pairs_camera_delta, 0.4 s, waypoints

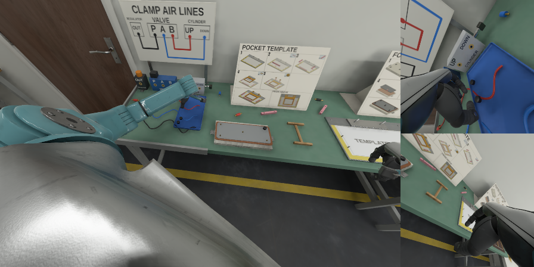R 521 102 398, 23 59 78, 47 -76 44, 29, tips 15 16 125, 16 77 126, 6 44 74. L -104 -166 742, -32 54 78, 6 83 -55, 13, tips 18 -27 107, 17 -67 108, 6 -44 74. Base. Head 38 54. Camera 536, 0 -59 -81

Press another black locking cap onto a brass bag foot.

R: position x=+0 y=+0 z=+0 rotation rx=+0.0 ry=+0.0 rz=-0.1 grip=+1 thumb thumb_x=+0 thumb_y=+0 thumb_z=+0 index index_x=+0 index_y=+0 index_z=+0 middle middle_x=+0 middle_y=+0 middle_z=+0 | L: position x=-2 y=+1 z=+3 rotation rx=+0.6 ry=-0.9 rz=-1.1 thumb thumb_x=+0 thumb_y=+0 thumb_z=+0 index index_x=+0 index_y=+1 index_z=+0 middle middle_x=+0 middle_y=+0 middle_z=+0 | head pan=-0.1 tilt=-0.1
